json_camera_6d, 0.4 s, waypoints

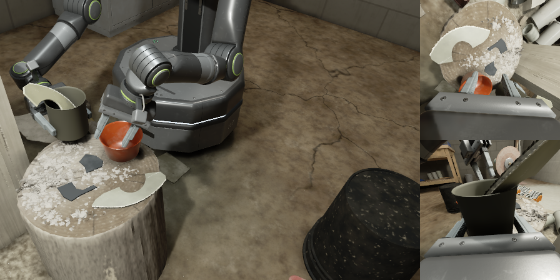R -364 -48 926, 72 63 -31, -66 45 -60, 94. L -224 -7 815, -51 67 54, -85 -31 -42, 54. Camera 989, 11 -73 -67
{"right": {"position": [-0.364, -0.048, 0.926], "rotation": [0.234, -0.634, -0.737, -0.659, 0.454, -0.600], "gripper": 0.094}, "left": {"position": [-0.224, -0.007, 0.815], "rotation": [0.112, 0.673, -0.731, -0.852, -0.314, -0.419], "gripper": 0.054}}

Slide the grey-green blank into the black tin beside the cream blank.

{"right": {"position": [-0.364, -0.048, 0.926], "rotation": [0.235, -0.635, -0.736, -0.658, 0.453, -0.601], "gripper": 0.088}, "left": {"position": [-0.190, 0.035, 0.820], "rotation": [-0.220, 0.392, -0.893, -0.839, -0.543, -0.031], "gripper": 0.054}}
